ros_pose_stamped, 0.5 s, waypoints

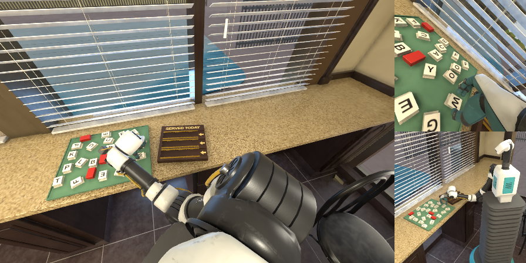R 537 -276 54, 0 1 -100, 82 -58 0, 36, tips 16 22 124, 23 72 125, 6 73 125, -10 40 65, -22 39 59. Base. Head -56 46. Camera 37 -70 676, 39 -58 -72, -83 -56 0
pose: {position: {x: 0.5366, y: -0.2762, z: 0.0535}, orientation: {x: -0.889, y: -0.459, z: -0.002, w: 0.002}}
gripper: {position: 0.0359}
thumb: {thumb_x: 0.0157, thumb_y: 0.0218, thumb_z: 0.1241}
index: {index_x: 0.0234, index_y: 0.0721, index_z: 0.1251}
middle: {middle_x: 0.0060, middle_y: 0.0733, middle_z: 0.1249}
ring: {ring_x: -0.0096, ring_y: 0.0404, ring_z: 0.0654}
little: {little_x: -0.0215, little_y: 0.0392, little_z: 0.0589}
base: {forward: 0.0000, left: 0.0000, turn_left: 0.000}
head: {pan: -0.978, tilt: 0.800}

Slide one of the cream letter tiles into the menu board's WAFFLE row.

pose: {position: {x: 0.5375, y: -0.2792, z: 0.0511}, orientation: {x: -0.889, y: -0.459, z: -0.003, w: 0.002}}
gripper: {position: 0.0424}
thumb: {thumb_x: 0.0154, thumb_y: 0.0181, thumb_z: 0.1243}
index: {index_x: 0.0236, index_y: 0.0758, index_z: 0.1255}
middle: {middle_x: 0.0060, middle_y: 0.0758, middle_z: 0.1252}
little: {little_x: -0.0214, little_y: 0.0396, little_z: 0.0590}
base: {forward: 0.0000, left: -0.0001, turn_left: 0.000}
head: {pan: -0.975, tilt: 0.800}
